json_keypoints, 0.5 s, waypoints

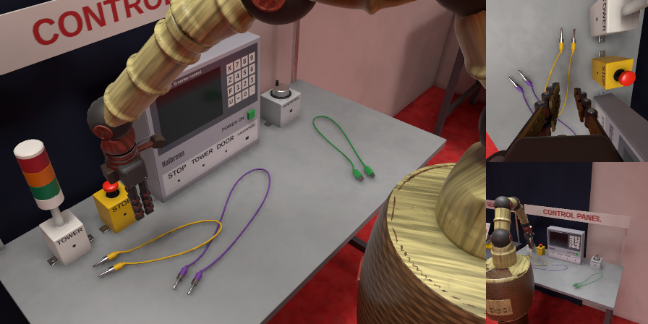R 717 -30 1027, 8 -16 -98, 86 -49 15, 28. Base. Camera 222 556 1735, 28 -72 -63, -94 -35 -2
{"arm": {"points": [707.7, -11.3, 1145.0, 696.1, -18.6, 1023.4, 737.7, -42.1, 1030.4]}, "base": [0.0, 0.0, 0.000]}

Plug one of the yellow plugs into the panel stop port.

{"arm": {"points": [780.6, 8.1, 1068.6, 775.3, 33.4, 949.0, 817.1, 9.3, 951.8]}, "base": [0.0, 0.1, 0.000]}
